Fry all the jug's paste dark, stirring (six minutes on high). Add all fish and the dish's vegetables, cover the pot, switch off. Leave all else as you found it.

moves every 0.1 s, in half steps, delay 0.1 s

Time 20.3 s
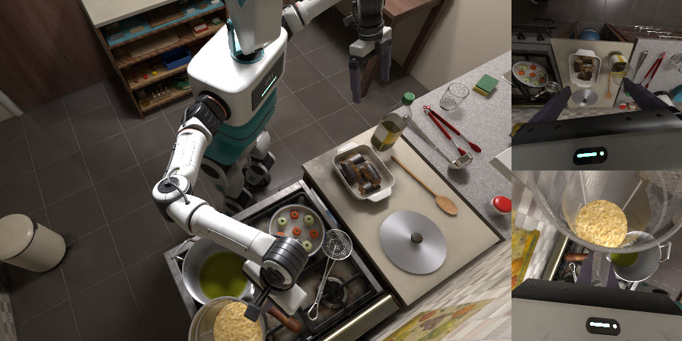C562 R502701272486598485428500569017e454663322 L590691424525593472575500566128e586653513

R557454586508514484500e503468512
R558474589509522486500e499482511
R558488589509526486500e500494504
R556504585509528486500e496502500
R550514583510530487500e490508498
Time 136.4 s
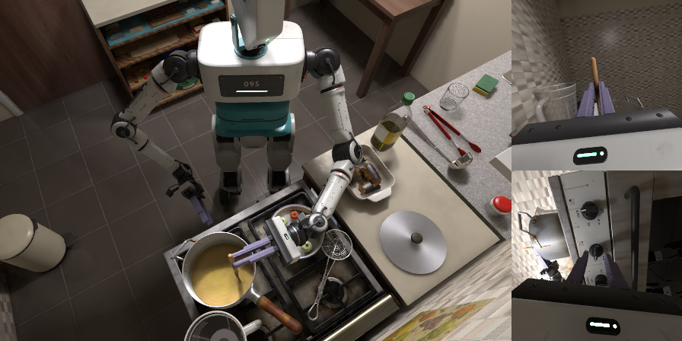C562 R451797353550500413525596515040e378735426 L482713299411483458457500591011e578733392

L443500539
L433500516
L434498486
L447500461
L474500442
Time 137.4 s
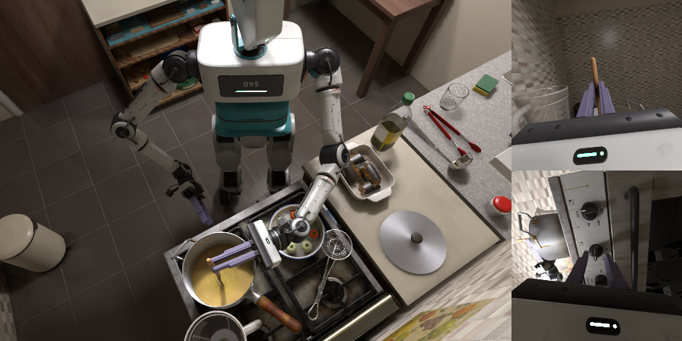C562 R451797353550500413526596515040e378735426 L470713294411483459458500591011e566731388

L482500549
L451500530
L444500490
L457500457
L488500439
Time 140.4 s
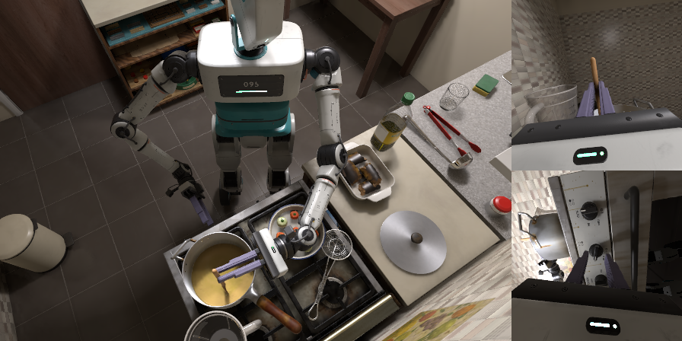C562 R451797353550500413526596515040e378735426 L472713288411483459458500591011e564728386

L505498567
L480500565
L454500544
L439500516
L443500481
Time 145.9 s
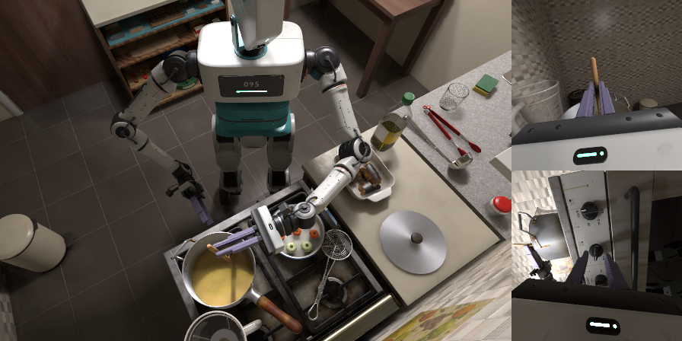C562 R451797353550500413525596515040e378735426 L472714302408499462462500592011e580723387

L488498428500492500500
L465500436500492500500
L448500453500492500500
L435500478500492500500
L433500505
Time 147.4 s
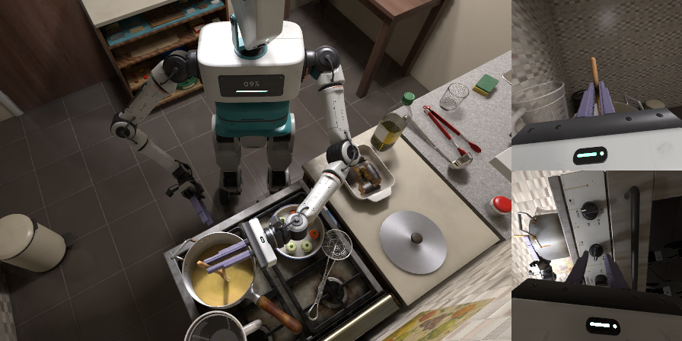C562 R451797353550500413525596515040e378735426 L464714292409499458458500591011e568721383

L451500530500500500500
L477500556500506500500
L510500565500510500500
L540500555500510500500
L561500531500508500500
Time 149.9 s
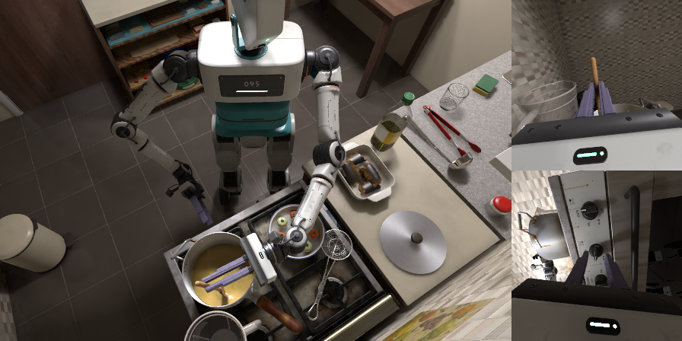C562 R451797353550500413525596515040e378735426 L463714281411498455455500589011e554716380

L444500538
L456500556500502500500
L477500568500504500500
L497500572500506500500
L519500570500508500500
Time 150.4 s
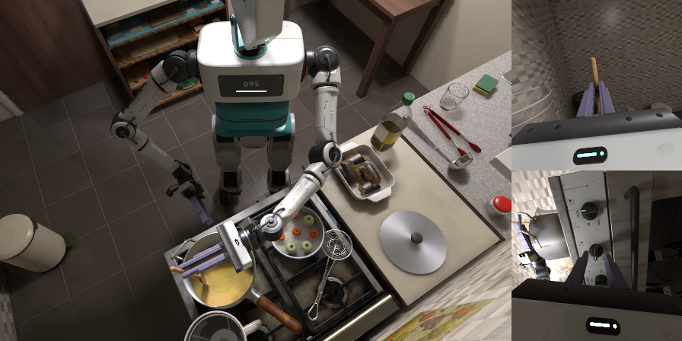C562 R451797353550500413526596515040e378735426 L449714292411499455455500589011e556720381

L537500563500510500500
L556500544500510500500
L566498524499508502500e562506517
L568496497e544506514
L564498474
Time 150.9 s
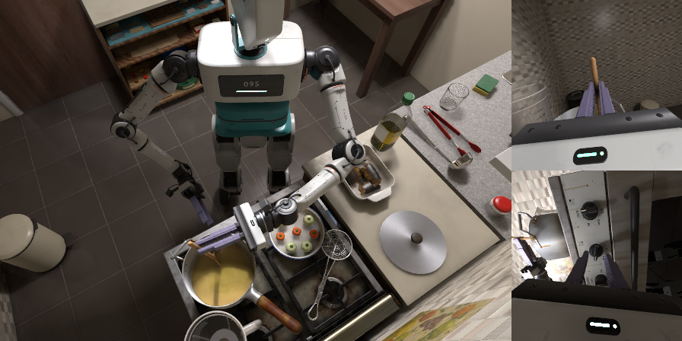C562 R451797353550500413525596515040e378735426 L460714306408498461461500592011e576722385

L548500450
L526500435500496500500
L497498432500492500500
L472498437500490500500
L450500458500490500500
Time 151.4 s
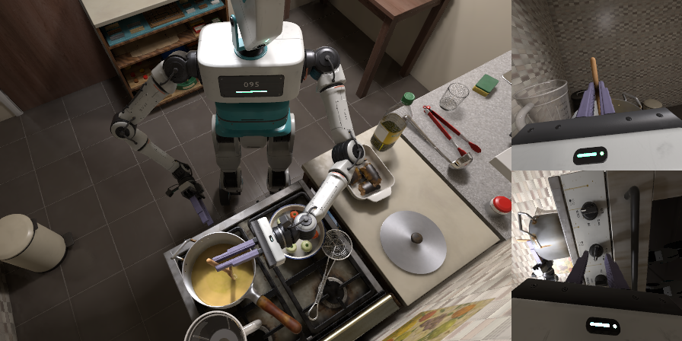C562 R451797353550500413525596515040e377735426 L470714293408498460460500592011e572721384

L438500488501490498500
L447500524501496498500
L470498553500504500500
L510500556500510500500
L540502540500514500500
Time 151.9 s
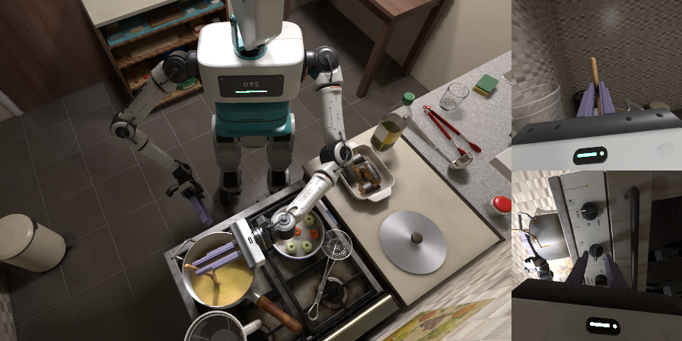C562 R451797353550500413526596515040e378735426 L457714294410498456456500590011e565720382

L550500499500508500500
L538498459499496502500
L504500443499490502500
L468500446500488500500
L442498472
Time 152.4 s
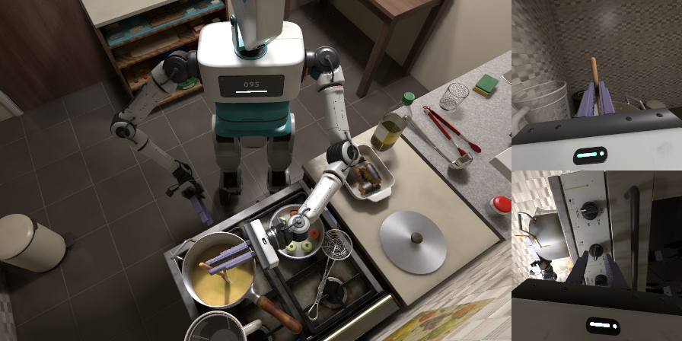C562 R451797353550500413525596515040e378735426 L466714291409498458458500591011e567721383

L435500506
L447500539498500499500
L469500561500504500500
L498500568500508500500
L522500569500510500500
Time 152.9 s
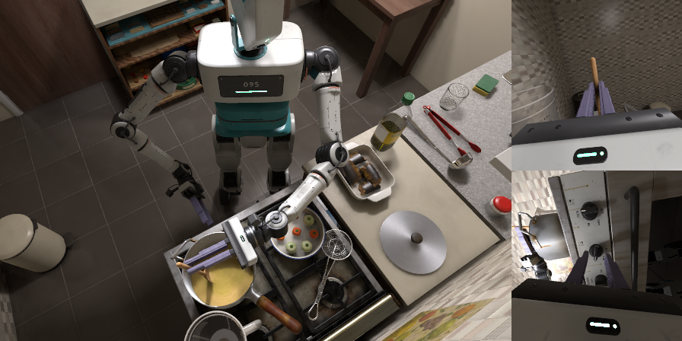C562 R451797353550500413526596515040e378735426 L452714295410498456456500590011e561720382

L545500555500510500500
L561500536500508500500
L569500511
L568500487
L559498461
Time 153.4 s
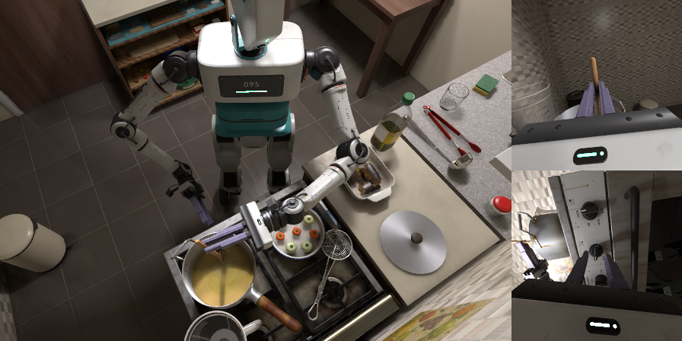C562 R451797353550500413525596515040e378735426 L465714307408498461461500592011e579723386

L547500443500498500500
L525500433500496500500
L506498427500494500500
L481498430500492500500
L463500437500490500500
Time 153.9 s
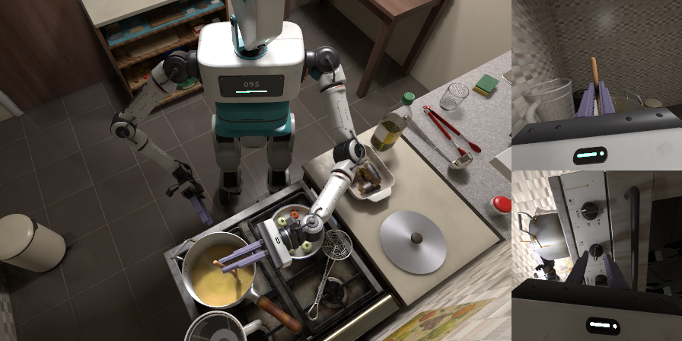C562 R451797353550500413525596515040e378735426 L475714292408498460460500592011e573721384

L445500454500492500500
L434500471501494498500
L429500495501494498500
L432500518
L445500540
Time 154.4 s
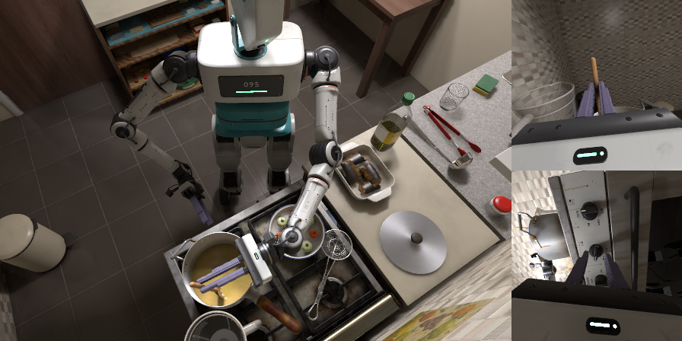C562 R451797353550500413526596515040e378735426 L460714282411499455455500589011e553715380

L458500556499502502500
L481500568499506502500e553516508
L506500571500508500500e571510507
L532500565500510500500
L549500550500510500500
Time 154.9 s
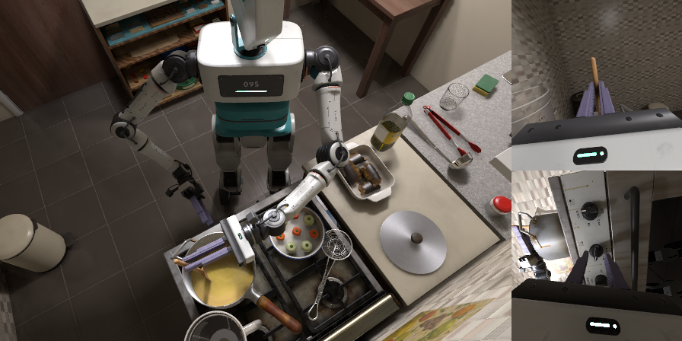C562 R451797353550500413526596515040e378735426 L451714297410498457457500590011e563720382

L562500523500508500500
L565498494500506500500
L552498463500502500500
L530500441500496500500
L494500439500490500500
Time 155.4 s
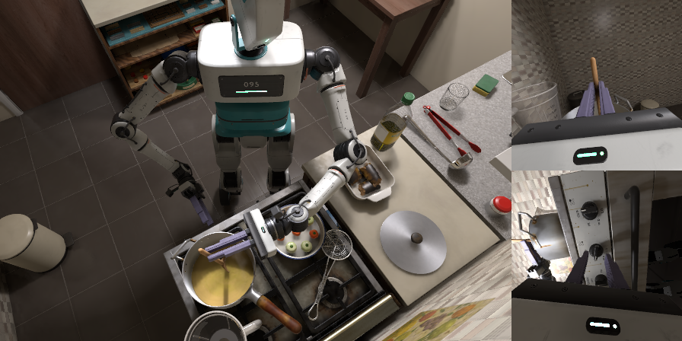C562 R451797353550500413525596515040e377735426 L466714300408498462462500592011e575722385

L467500448500488500500
L472498469498490499500
hold
hold
hold
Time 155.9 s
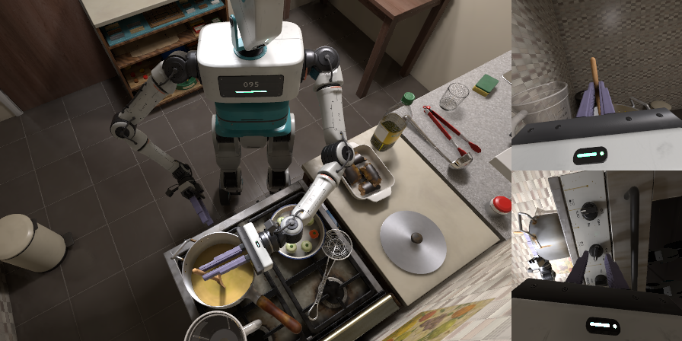C562 R451797353550500413526596515040e377735426 L463714289410498456455500590011e565720382

hold
L495500502
L478500517
L462500536500502500500
L485500552502508501500
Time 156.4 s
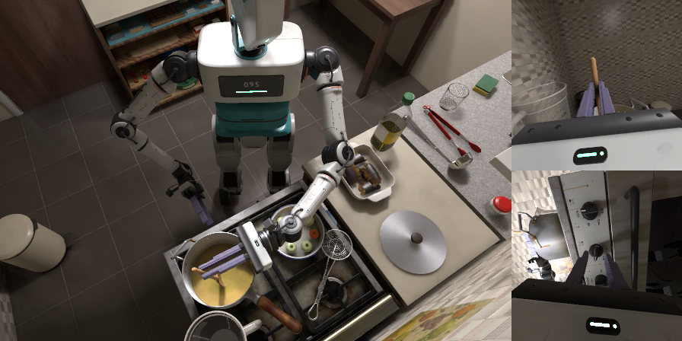C562 R451797353550500413525596515040e377735426 L461714291411498455455501590011e565720382

L521500554502514501500
L553500524
L559498487
L540500454498498499500
L514500432498492499500
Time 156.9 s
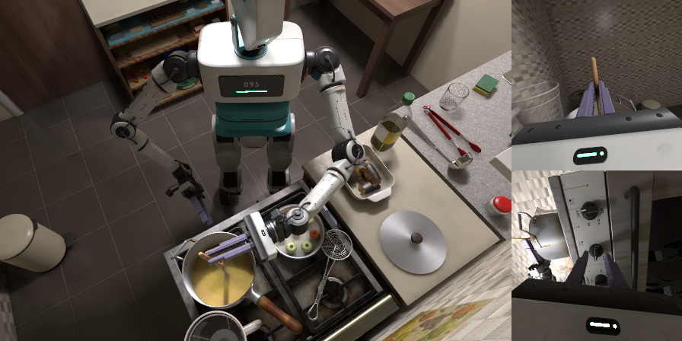C562 R451797353550500413525596515040e378735426 L467714298408498461461500592011e574722384

L481500434500490500500
L455498447500490500500
L438500473500492500500
L432500498
L437500526
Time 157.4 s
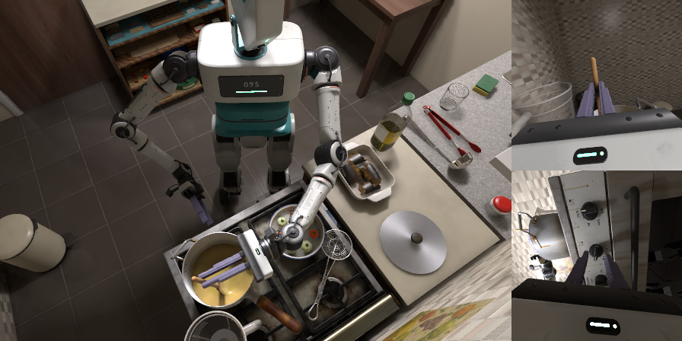C562 R451797353550500413525596515040e377735426 L461714284410498456456500590011e557717380

L448498548500502500500
L472500564500504500500
L492500572500506500500
L516500571500508500500
L535500564500508500500
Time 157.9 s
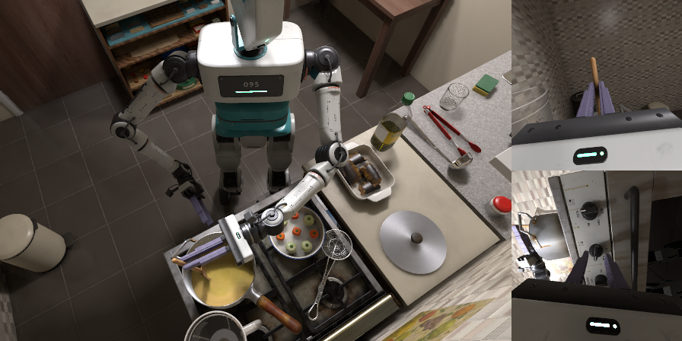C562 R451797353550500413526596515040e377735426 L450714295410498456456500590011e561720382

L552500547500508500500
L564500528500508500500e565502520
L569498504
L570498483
L559500461
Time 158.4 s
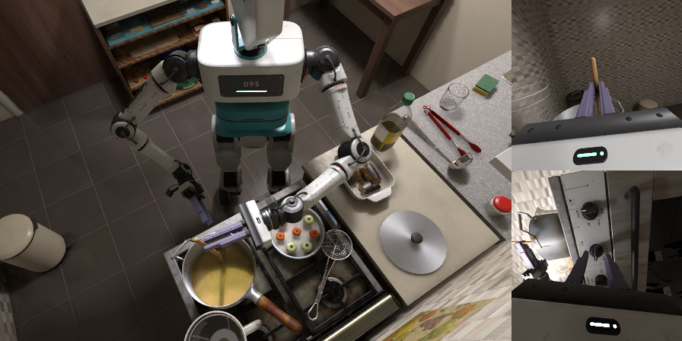C562 R451797353550500413525596515040e378735426 L464714308408498462462500592011e580721386

L546500445500498500500
L523500434500496500500
L503498428500494500500
L481500430500492500500
L462500439500490500500
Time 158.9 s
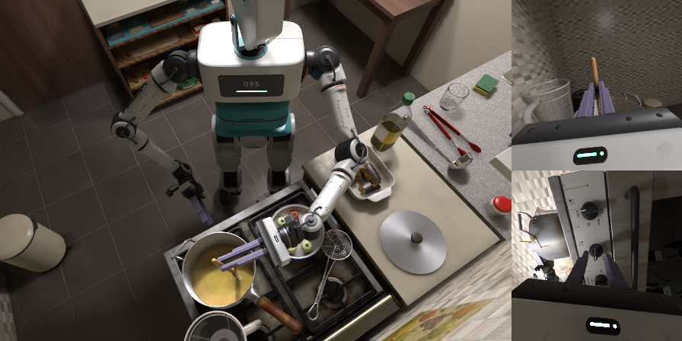C562 R451797353550500413525596515040e378735426 L474714293408498460460500592011e574720384

L443500460500492500500
L433498479500492500500
L432500507
L440500532
L461500553500502500500
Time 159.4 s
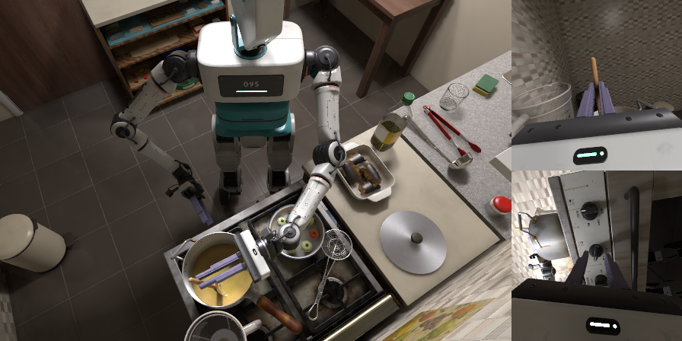C562 R451797353550500413525596515040e378735426 L461714284411498455455500589011e557717380

L486500568500506500500
L519500566500510500500
L542500551500512500500
L556500516500510500500
L555498481
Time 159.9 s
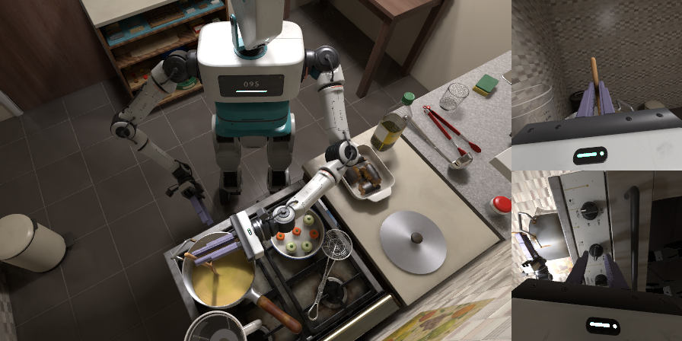C562 R451797353550500413525596515040e378735426 L458714300409499459459500591011e570721383

L528500453500496500500
L493500443500488500500
L460498466500488500500
L445500502500494500500
L463500539500502500500
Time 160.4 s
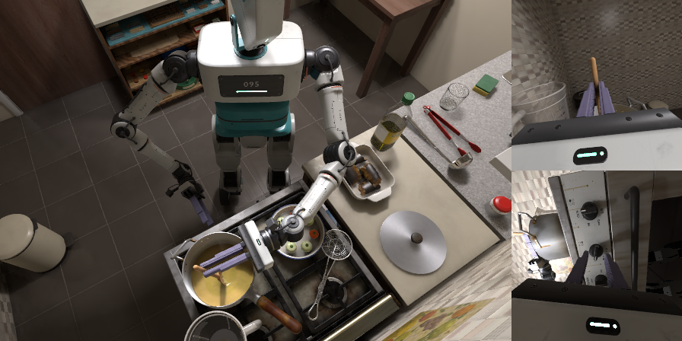C562 R451797353550500413525596515040e378735426 L461714291410498456456500590011e565720382

L492500563500510500500
L531502558500512500500
L554500537500510500500
L566498503
L563500474500500500500e524496505
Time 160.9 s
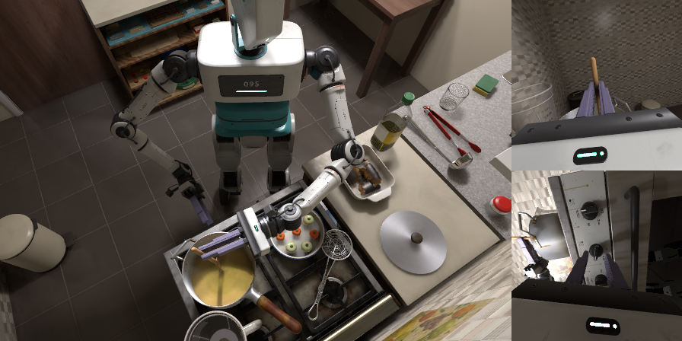C562 R451797353550500413525596515040e378735426 L463714303408498461461500592011e574722385

L544500449500496500500e494490493
L521498431500494500500e464486483
L493498428500492500500e438482477
L471500432500492500500e422476479
L451500450500492500500
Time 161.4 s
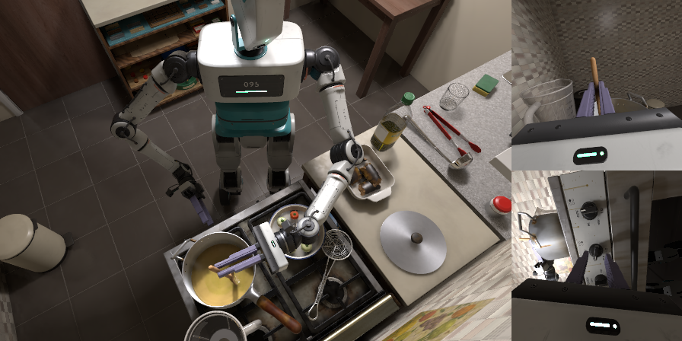C562 R451797353550500413525596515040e378735426 L471714289409498459459500591011e570719382

L436500467500492500500
L430500491
L432500513
L442500537
L454500555500502500500
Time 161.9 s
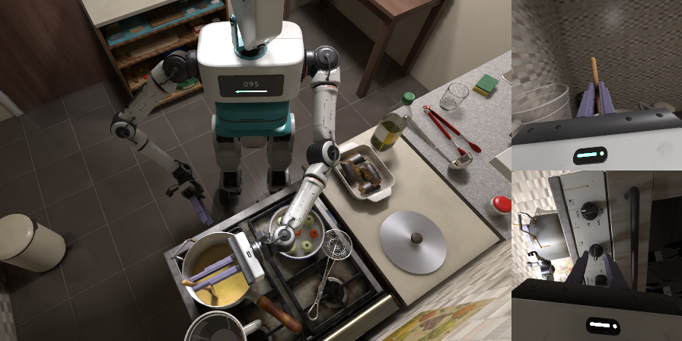C562 R451797353550500413526596515040e378735426 L457714282411498455455500589011e551715380

L476500566500504500500
L490498567500506500500
L499502545
L500500517
hold
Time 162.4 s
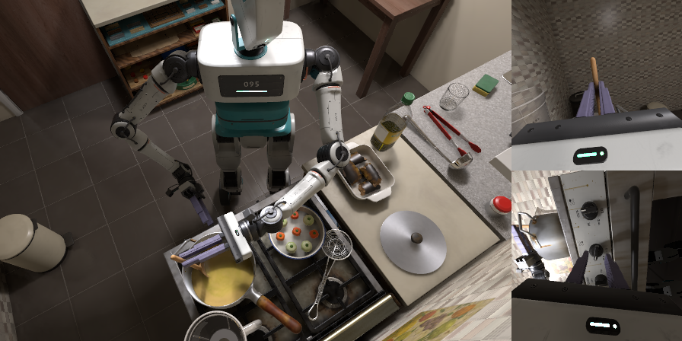C562 R451797353550500413525596515040e378735426 L449714298410498457457500590011e561719381

hold
hold
hold
hold
L517500526500504500500
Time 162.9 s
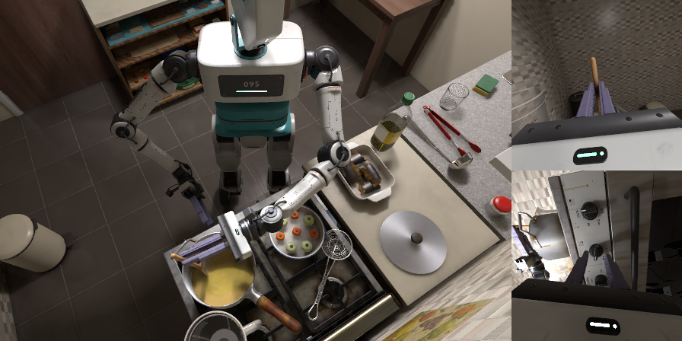C562 R451797353550500413525596515040e378735426 L448714298410498457457500590011e561720381

L538500550500506500500
L557500547500506500500
L566500529500506500500
L568502504500506500500
L566500481
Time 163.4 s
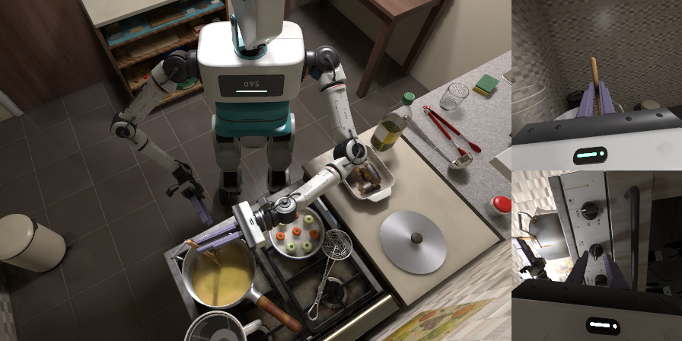C562 R451797353550500413525596515040e378735426 L460714307408499461461500592011e576721385

L553500459
L539500440500498500500
L513500432500494500500
L487500430500490500500
L462500444500490500500
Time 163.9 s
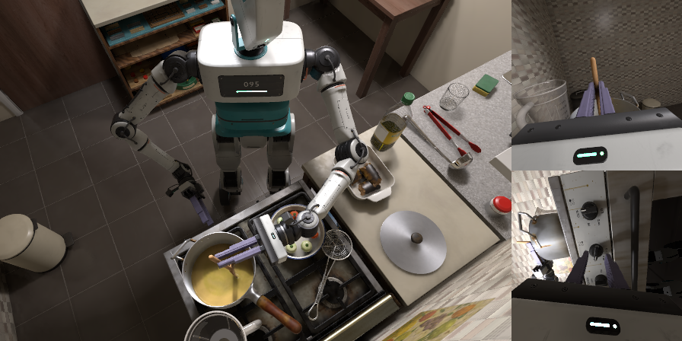C562 R451797353550500413525596515040e378735426 L472714295408498461461500592011e575721384

L445498460500490500500
L436500493
L441500524
L469500550500502500500
L500500563500508500500
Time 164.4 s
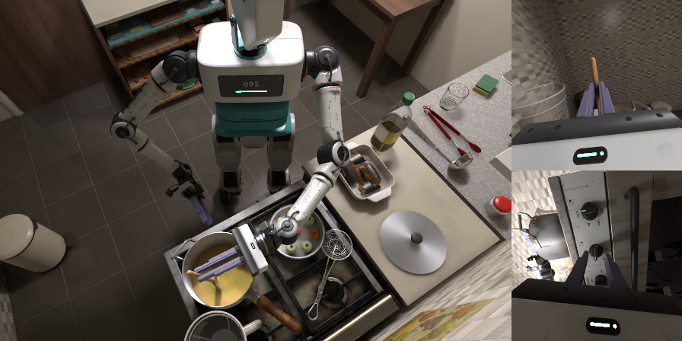C562 R451797353550500413526596515040e378735426 L458714289411498455455500589011e561719381

L533500546500512500500e556504510
L550500514500510500500
L541500473500502500500
L515500446500492500500
L475498449500488500500
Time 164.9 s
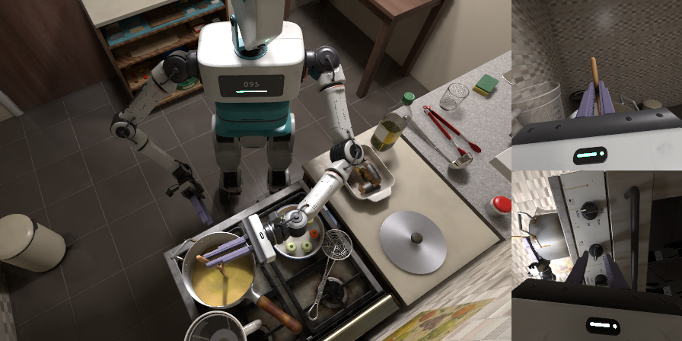C562 R451797353550500413525596515040e378735426 L465714296408499460460500592011e571720383

L447500470500490500500
L441498506500496500500
L451498541500502500500
L477500562500506500500
L506502569500508500500
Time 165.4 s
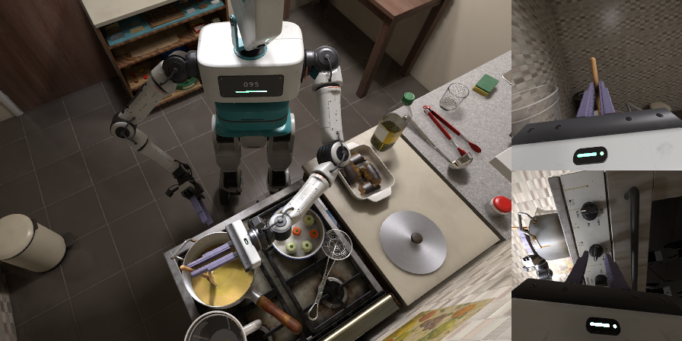C562 R451797353550500413526596515040e378735426 L455714291410498456455500590011e561719381

L534500561500510500500
L553500545500510500500
L565500520
L569498494
L562498469
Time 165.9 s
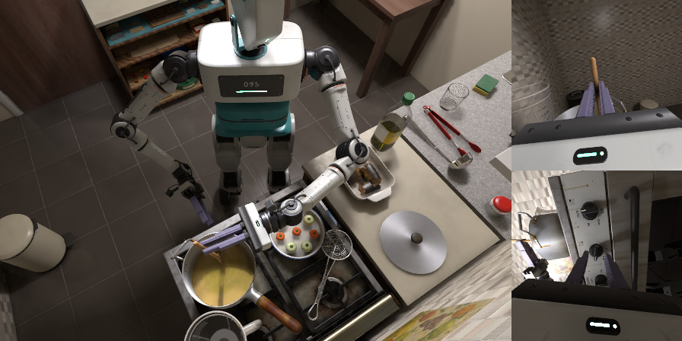C562 R451797353550500413525596515040e378735426 L464714306408499461461500592011e578721385

L550502447500498500500
L527500433500496500500
L506498427500494500500
L483500430500492500500
L465500436500490500500
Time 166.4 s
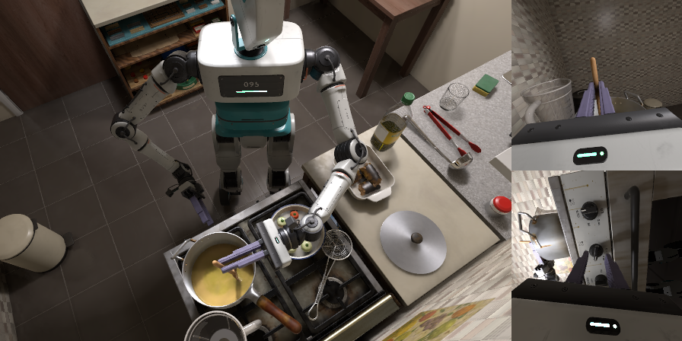C562 R451797353550500413525596515040e378735426 L474714294408498461461500592011e574720384

L446500452500492500500
L435500469500494500500
L429500493
L432500513500496500500
L443498535
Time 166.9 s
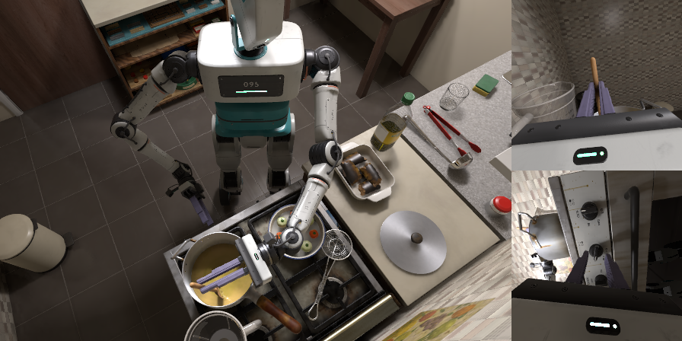C562 R451797353550500413526596515040e378735426 L460714281410498456456500590011e552715379

L455498553500502500500
L477500566500504500500
L497500572500506500500
L522502569500508500500e576506509
L541500560500510500500
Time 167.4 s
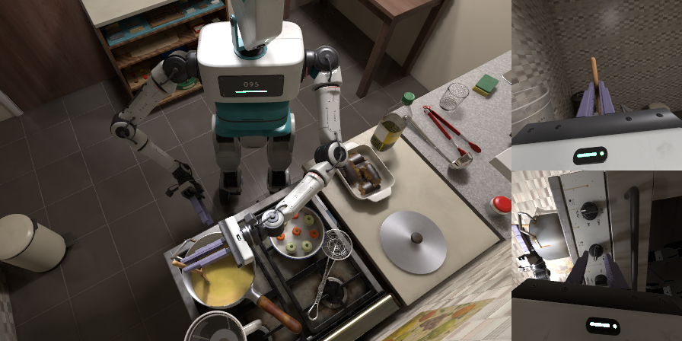C562 R451797353550500413525596515040e378735426 L450714296410498456456500590011e561720381

L558498539500510500500
L568498514500508500500
L565498483
L552498456
L523500438500496500500
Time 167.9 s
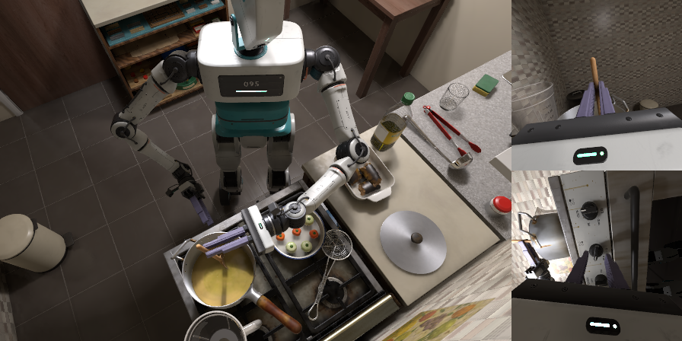C562 R451797353550500413525596515040e378735426 L465714303408499462462500592011e577721385

L495500433498490499500
L465498449498488499500
L445500476500488500500
L448500516500496500500
L470500548500504500500
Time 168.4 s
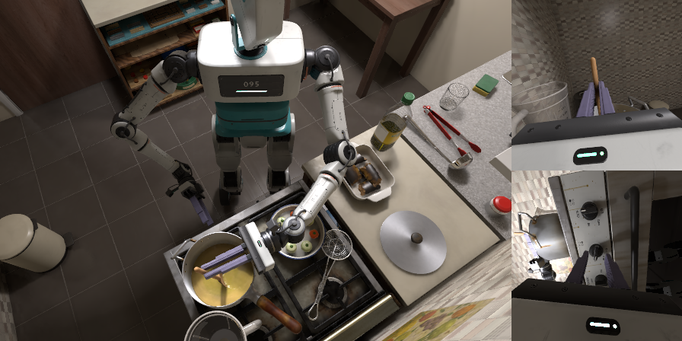C562 R451797353550500413525596515040e378735426 L462714290410498456456500590011e565719382

L511500552500510500500
L544500535500512500500
L553498496500506500500
L547498465500498500500
L526500467
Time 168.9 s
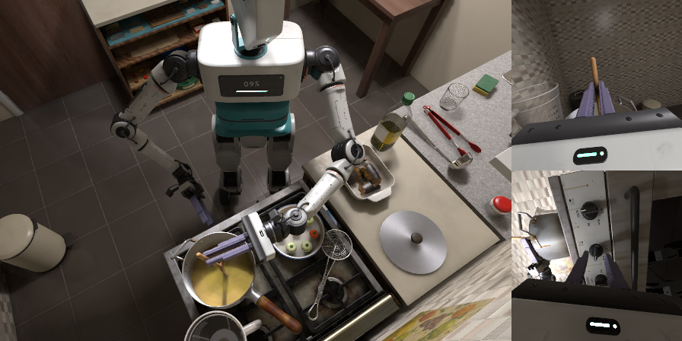C562 R451797353550500413525596515040e378735426 L466714298408499461461500592011e573720384

hold
hold
hold
hold
hold
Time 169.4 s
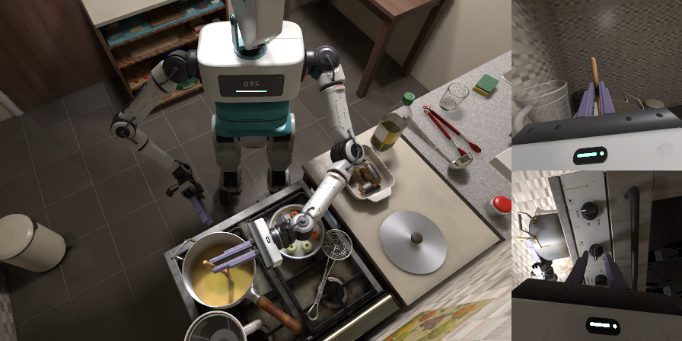C562 R451797353550500413525596515040e378735426 L469714294409499460460500591011e572720383

L487500469500496500500
L471500443500492500500
L446500457500492500500
L434498482500492500500
L435498512500496500500
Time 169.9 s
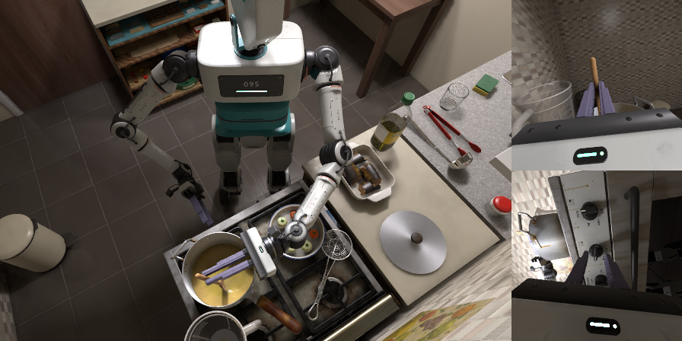C562 R451797353550500413525596515040e378735426 L463714286410498456456500590011e561717381

L444500538500500500500
L463500559500504500500
L485500569500508500500
L510500571500508500500
L531500567500508500500
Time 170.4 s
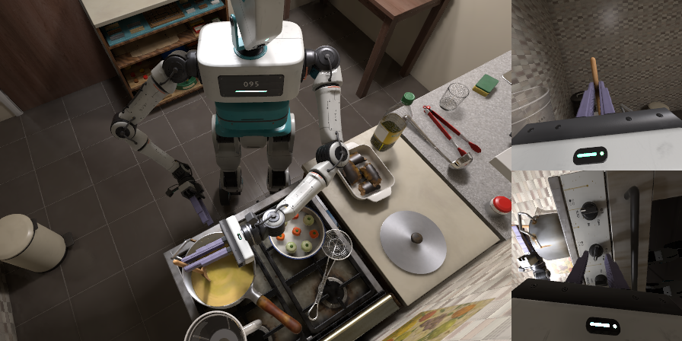C562 R451797353550500413525596515040e378735426 L450714297410498457457500590011e561719381

L551500551500508500500
L563500532500508500500
L571500507e553504517
L569498485e538502513
L560498464e513502505
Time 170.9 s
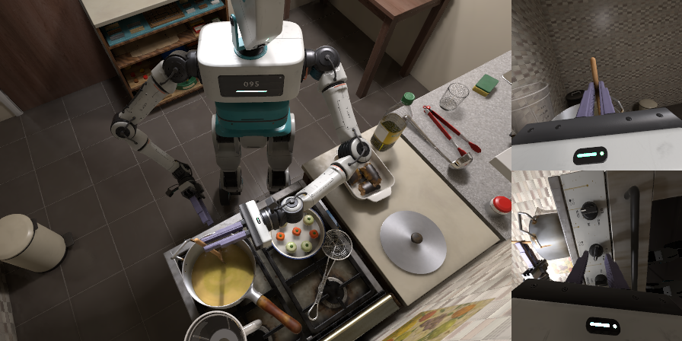C562 R451797353550500413525596515040e378735426 L462714308408499462462500592011e580721386

L548500446499498502500e491500496
L527500433500496500500e467494486
L506500427500494500500e446488478
L483500430500492500500
L465500436500490500500
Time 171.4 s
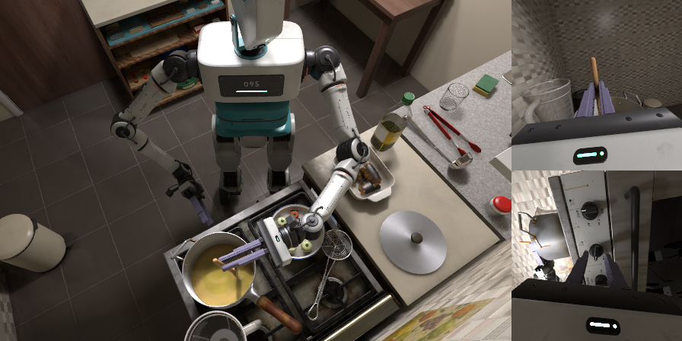C562 R451797353550500413525596515040e378735426 L474714293408498460460500592011e575720384

L445500454500492500500
L433498473500492500500
L432498498
L435500521
L450500544
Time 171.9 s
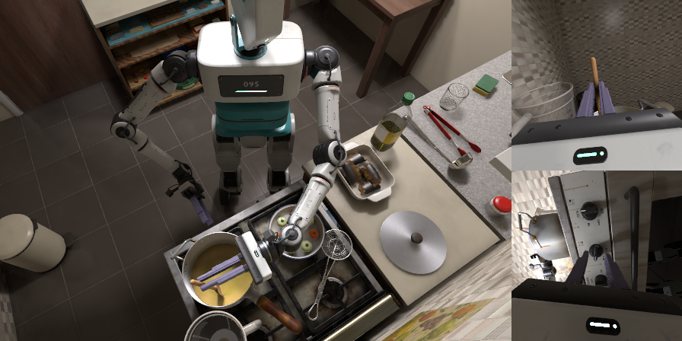C562 R451797353550500413526596515040e378735426 L460714283411498455455500589011e556716380

L469500561500504500500
L498500568500508500500
L522500567500510500500
L546500547500510500500
L561500520500510500500
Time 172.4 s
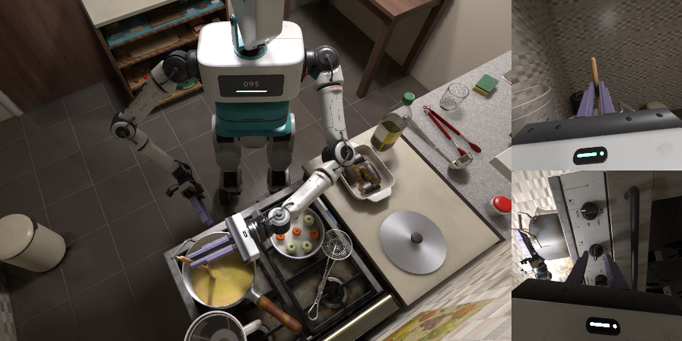C562 R451797353550500413525596515040e378735426 L455714299409498458458500591011e567720382

L556500484500504500500
L538498453500498500500
L501498444500492500500
L468500452500486500500
L450500490500492500500
